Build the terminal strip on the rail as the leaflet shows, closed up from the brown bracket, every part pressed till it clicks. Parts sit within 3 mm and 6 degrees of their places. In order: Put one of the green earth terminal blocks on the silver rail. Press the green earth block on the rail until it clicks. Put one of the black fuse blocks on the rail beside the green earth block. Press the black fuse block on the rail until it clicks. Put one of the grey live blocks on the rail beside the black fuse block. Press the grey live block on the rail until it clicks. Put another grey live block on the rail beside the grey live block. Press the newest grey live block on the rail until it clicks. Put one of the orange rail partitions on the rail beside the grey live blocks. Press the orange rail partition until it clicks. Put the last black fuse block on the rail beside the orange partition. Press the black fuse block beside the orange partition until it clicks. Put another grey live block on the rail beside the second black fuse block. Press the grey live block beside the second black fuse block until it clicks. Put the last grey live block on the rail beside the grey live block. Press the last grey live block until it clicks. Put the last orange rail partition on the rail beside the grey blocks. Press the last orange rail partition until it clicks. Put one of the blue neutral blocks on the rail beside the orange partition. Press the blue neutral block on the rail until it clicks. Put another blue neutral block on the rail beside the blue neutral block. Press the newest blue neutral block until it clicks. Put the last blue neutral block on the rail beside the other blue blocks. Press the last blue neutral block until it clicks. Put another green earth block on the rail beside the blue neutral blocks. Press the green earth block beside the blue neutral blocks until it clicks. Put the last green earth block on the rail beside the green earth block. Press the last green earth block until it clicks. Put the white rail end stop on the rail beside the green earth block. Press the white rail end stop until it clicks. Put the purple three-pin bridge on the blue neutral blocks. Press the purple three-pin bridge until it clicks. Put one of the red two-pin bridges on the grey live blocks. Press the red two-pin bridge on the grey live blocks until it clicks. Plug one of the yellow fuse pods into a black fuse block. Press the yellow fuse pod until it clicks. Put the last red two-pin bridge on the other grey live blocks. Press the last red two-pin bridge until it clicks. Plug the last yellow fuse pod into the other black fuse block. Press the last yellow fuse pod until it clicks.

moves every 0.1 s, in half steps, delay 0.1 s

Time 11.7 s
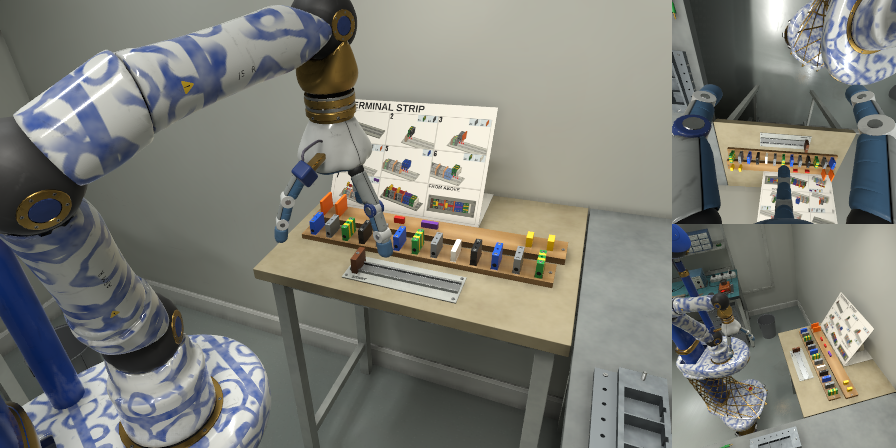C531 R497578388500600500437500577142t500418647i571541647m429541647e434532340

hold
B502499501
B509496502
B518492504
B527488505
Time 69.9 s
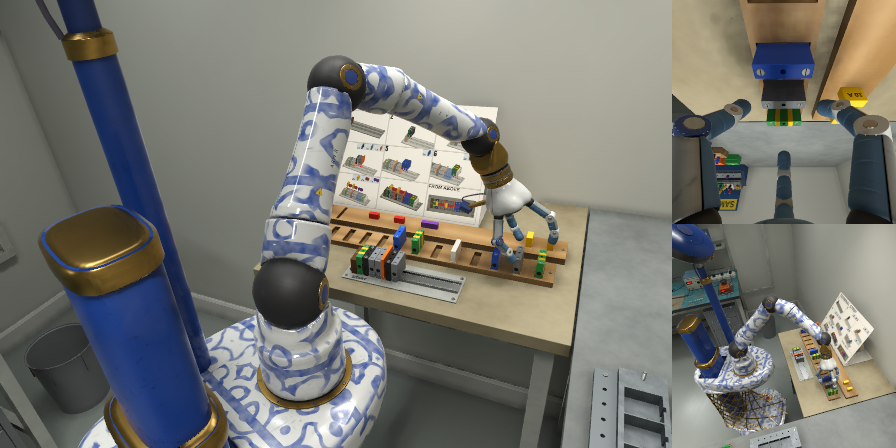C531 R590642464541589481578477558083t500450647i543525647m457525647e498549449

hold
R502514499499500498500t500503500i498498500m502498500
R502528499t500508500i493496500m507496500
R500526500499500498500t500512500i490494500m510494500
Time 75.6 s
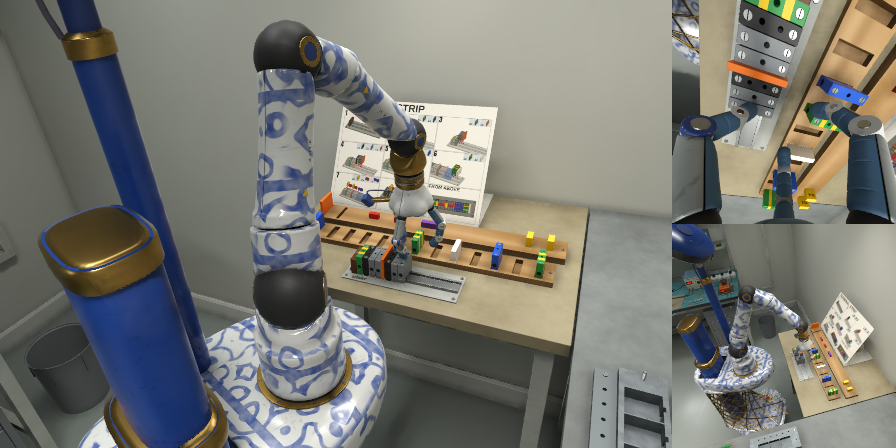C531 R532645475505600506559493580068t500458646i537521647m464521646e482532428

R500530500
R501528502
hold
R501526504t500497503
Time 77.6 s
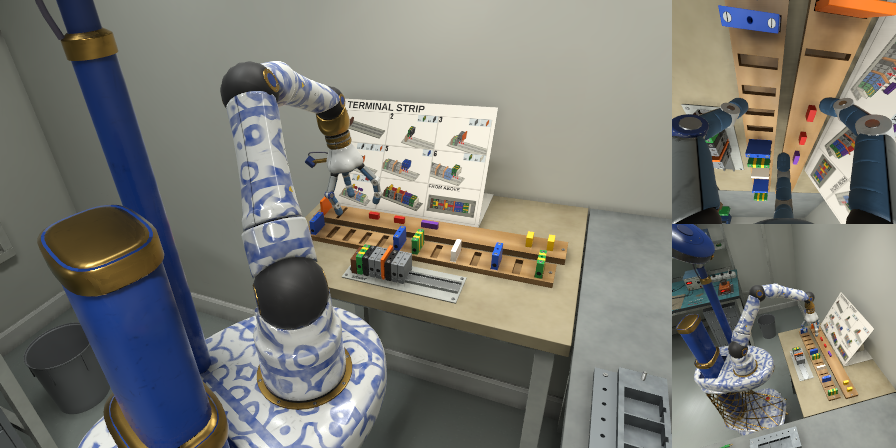C531 R498639523519598494577489563090t500447646i546526647m454526647e460553455

R443506583498512494500
R449508577498512494500
R463512559499510496500
R476516538499506498500
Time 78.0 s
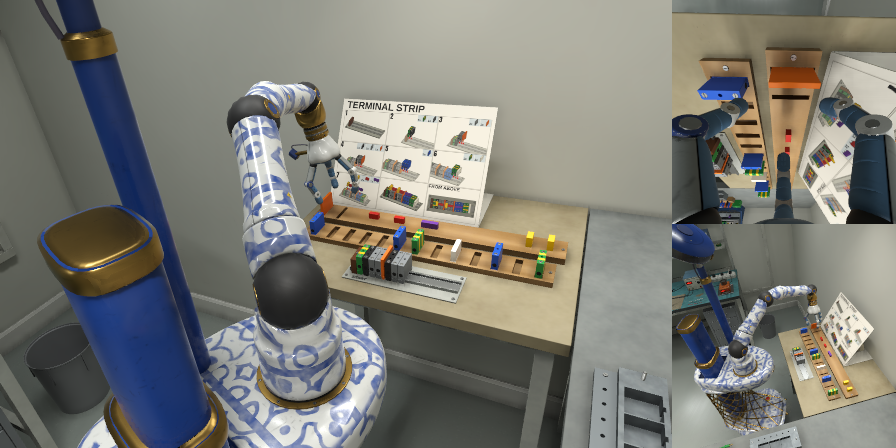C531 R488640538523597490581487557090t500447646i546526647m454526647e458566464

R490510517
hold
hold
hold
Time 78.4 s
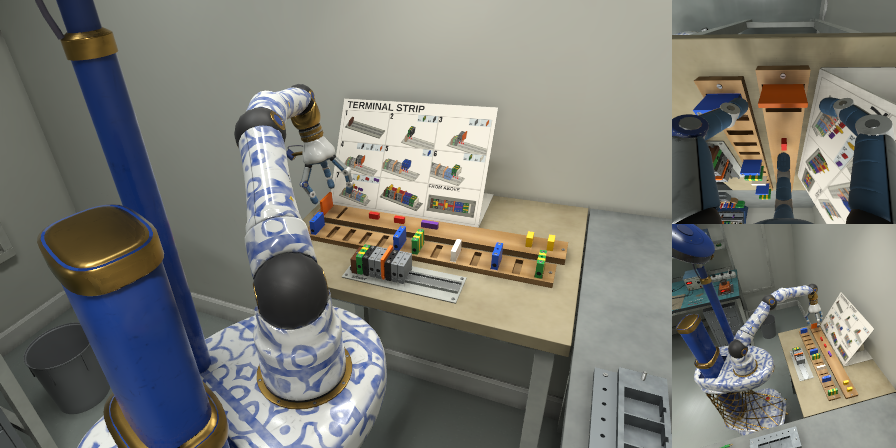C531 R485642541523597490582487556090t500447646i546526647m454526647e459574468

R500510500t500506500i495498500m505498500
R499522498t500511500i490495500m510495500
R499522498499500498500t500512500i490494500m511494500
R499512498t500512500i490494500m510494500
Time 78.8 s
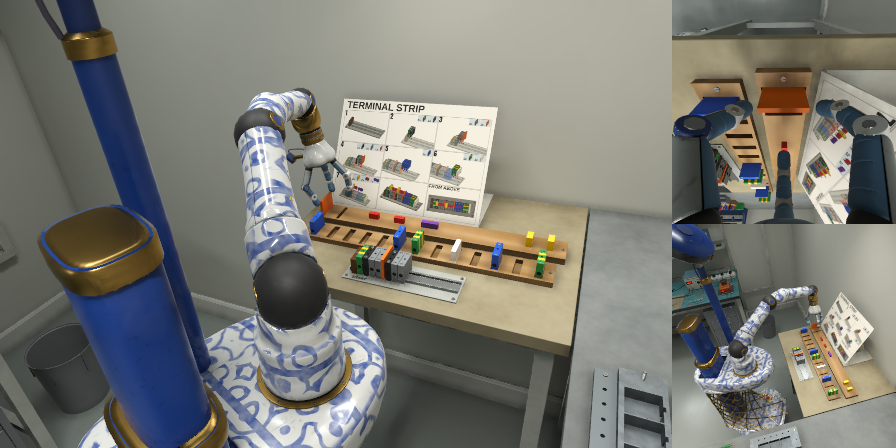C531 R485645541523597490582486556073t500456647i539522647m461522647e459574468

R499506498t500512500i489494500m510494500
Rt500502500i499500500m511494500
Rt500498500m511494500
R501498502t500505499i494494498m503499499
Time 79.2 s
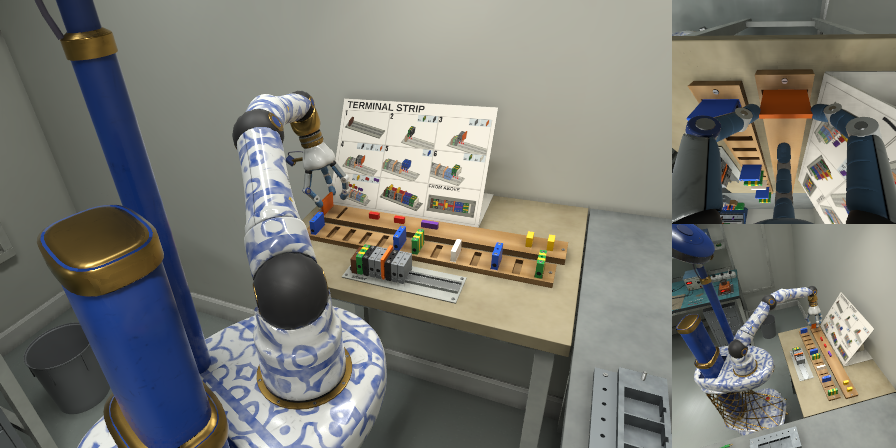C531 R485646541524597490582486556060t500461647i535523647m472516647e458574468

R502480499t500510498i488491497m505497497
R502458499t500515496i484489495m508495495
R503428495
R505408490t500514496i486485495
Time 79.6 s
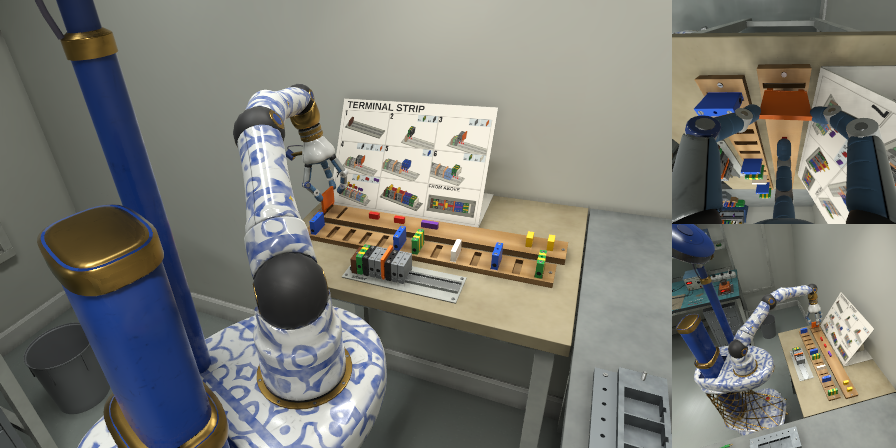C531 R486640541524597490582486556051t500463646i531524646m480512643e459573467

R514402475t500513497i488483496m502499500
R524408460
R535426440500500500500
R544446423i489482496e489422439
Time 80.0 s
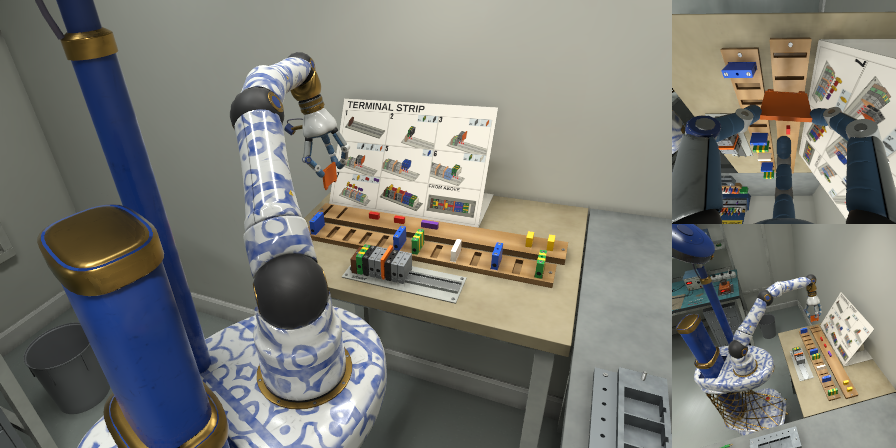C531 R489620534524597490582486556048t500463646i530524646m483510642e461563462

R552470412
R555488409
R557496407i489482495
R557498407
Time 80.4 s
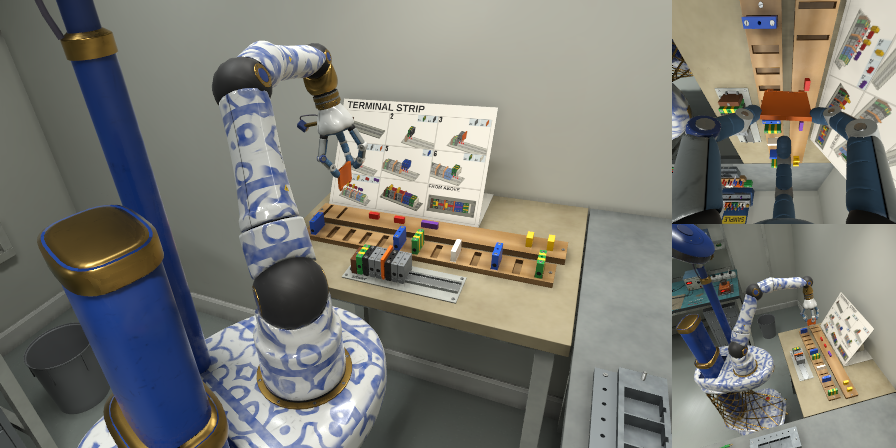C531 R501615516523597491582486556048t500463646i531524647m483510643e459546448

R557500407
R557500409
R557500407i489481495
R557498407e524466437
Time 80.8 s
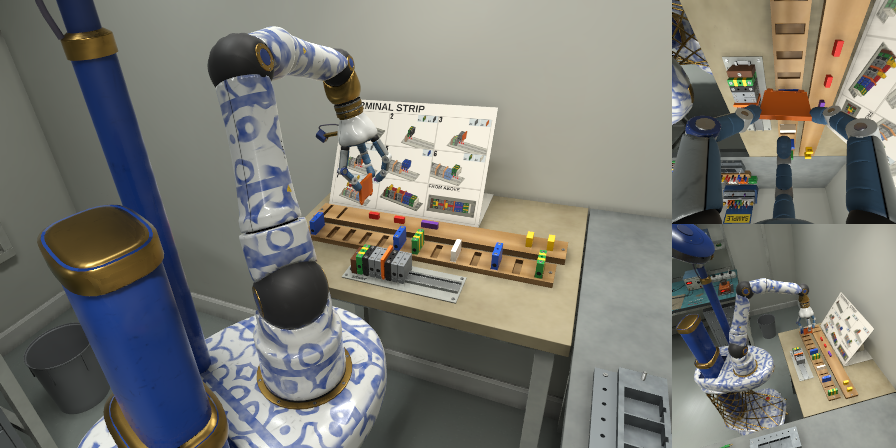C531 R513615496523597490582486556048t500463647i532523647m483510643e464535433

R557498409e525470437
R555500409e531474435
R557504409e535476434
R554512414e533482443
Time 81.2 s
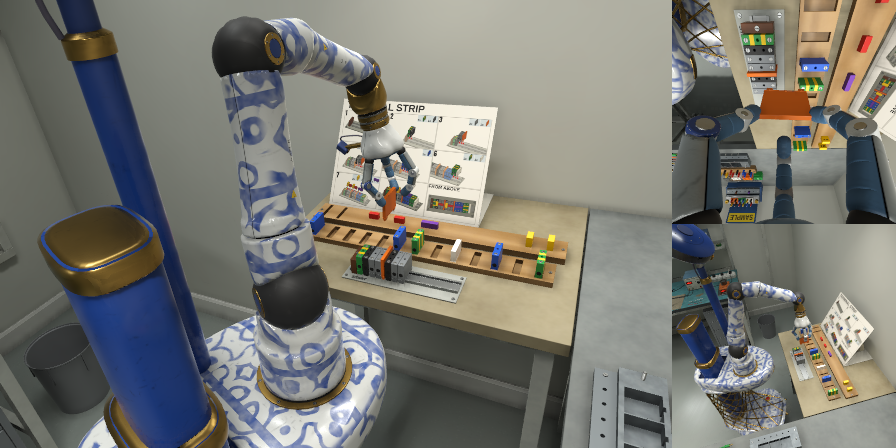C531 R526615474523597490582486556048t500462647i532522647m483510643e472527415

R543544432e518492474
R530576452e501504516
R519594472i490482495e491514548
R510592485500500500500e490520561
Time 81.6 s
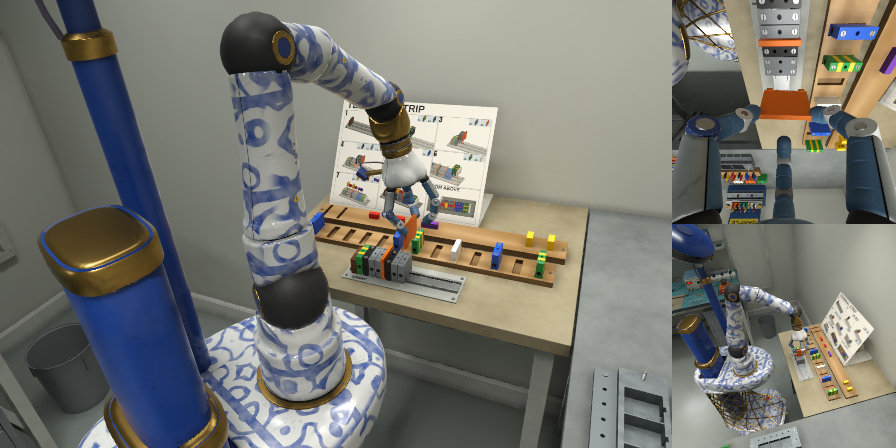C531 R533627463523597490582487556048t500462647i532522647m483510643e474526413

R504574493e493520554
R501550498
R500526500
R500508500
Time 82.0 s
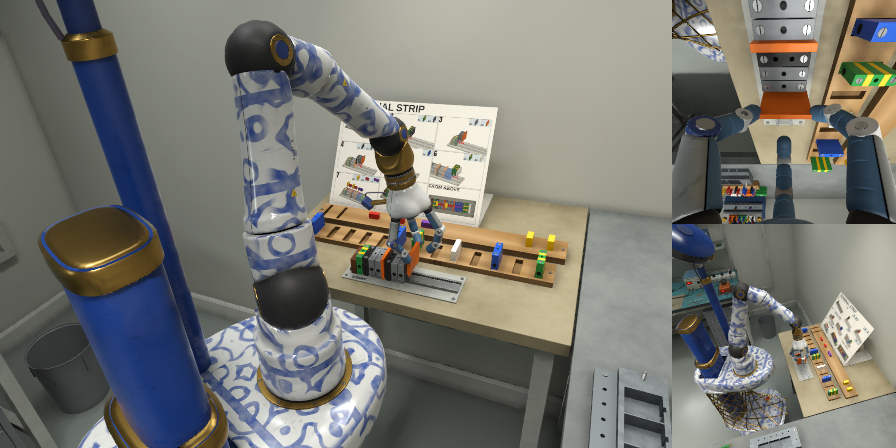C531 R534641462523597490582487556049t500462647i534522647m483510643e472531425

hold
hold
R494506502498500499500
R488512503497498497500
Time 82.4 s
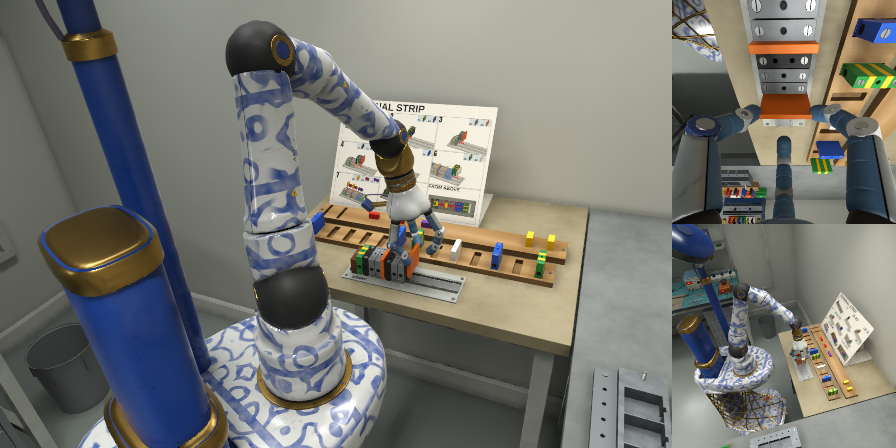C531 R534641462523597490582486556049t500462647i534522647m483510643e472530425

R488512503497498497500
R494510502
R498512501
R500512500
